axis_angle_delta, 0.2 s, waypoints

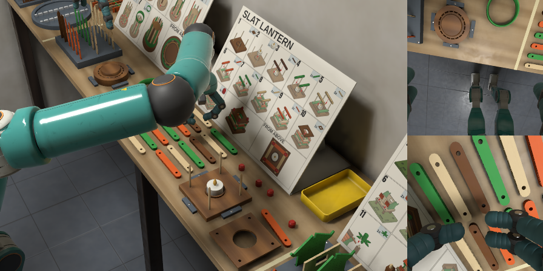R 588 -201 70, -1 0 -100, -87 50 0, 19, tips 0 -19 130, 12 18 131, -12 17 131. L 509 129 263, 0 0 -100, 0 -100 0, 126, tips 0 75 145, 12 -74 147, -12 -74 147. Base. Camera -110 -1078 953, 49 60 -64, 77 -63 0

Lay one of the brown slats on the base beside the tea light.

right position: 2.7 5.1 -3.1; rotation: 0.00 -0.02 1.00 21.7; gripper: 1.8; thumb: 0.0 0.0 -0.1; index: 0.0 -0.1 0.0; middle: 0.0 0.0 0.0
left position: 0.0 -0.1 0.0
base: 0.0 0.0 0.0
